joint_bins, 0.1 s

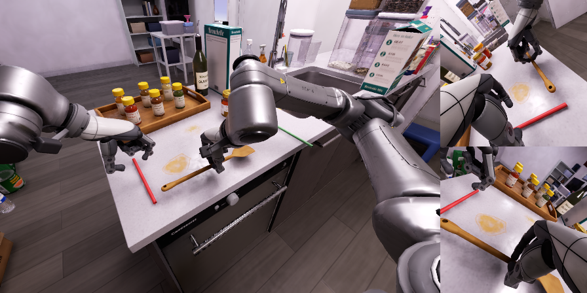R joints 70 54 -43 132 -116 98 -111, 473 -98 29, 1 0 -100, 97 25 1, 0, tips 18 43 122, 19 63 123, 7 48 68, -11 46 61. L joints 71 68 -51 138 86 -64 26, 500 102 61, 0 0 -100, -46 89 -1, 25, tips 15 -22 122, 17 -80 124, 7 -47 80, -11 -43 71. Torso joints 585. Camera 137 -22 383, 74 -20 -64, -26 -96 0

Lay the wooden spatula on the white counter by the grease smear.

128 128 127 116 126 121 116 0 128 128 128 128 128 128 128 128 128 128 128 128 128 128 128 128 128 128 128 63 128 128 128 128 128 128 128 128 128 128 128 128 128
